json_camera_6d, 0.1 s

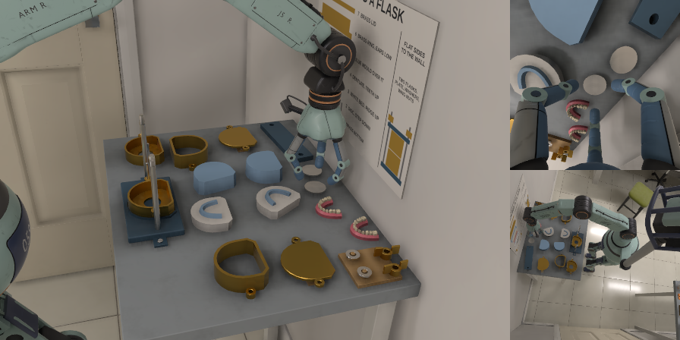R 125 2 1066, -2 85 53, 96 -13 26, 56, tips 0 -36 146, 31 18 146, -31 18 146. Base. Camera 605, 3 -85 -53
{"arm": {"position": [0.125, 0.002, 1.066], "rotation": [-0.289, -0.512, 0.809, 0.957, -0.132, 0.258], "gripper": 0.056, "thumb": [0.000, -0.036, 0.146], "index": [0.031, 0.018, 0.146], "middle": [-0.031, 0.018, 0.146]}, "base": [0.000, 0.000, 0.000]}

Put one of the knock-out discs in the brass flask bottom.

{"arm": {"position": [0.125, 0.012, 1.072], "rotation": [-0.280, -0.513, 0.811, 0.960, -0.127, 0.251], "gripper": 0.048, "thumb": [0.000, -0.032, 0.146], "index": [0.027, 0.016, 0.146], "middle": [-0.027, 0.016, 0.146]}, "base": [0.000, 0.000, 0.000]}
